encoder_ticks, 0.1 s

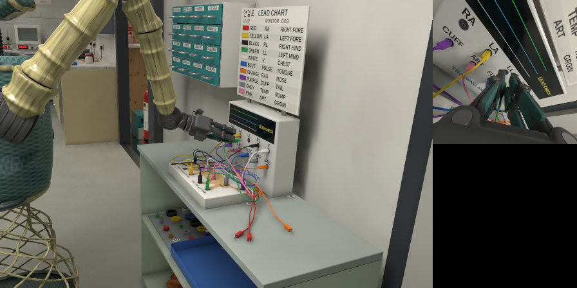R joints 146 11 5 129 -159 -60 -59, 779 -298 942, 91 -29 -29, -5 -78 62, 11. Torso joints 495. Base. Camera 56 -1498 1328, 47 84 -29, 88 -47 4
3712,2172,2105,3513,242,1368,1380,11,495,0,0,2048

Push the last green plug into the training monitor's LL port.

3705,2171,2104,3494,239,1382,1377,0,495,0,0,2048
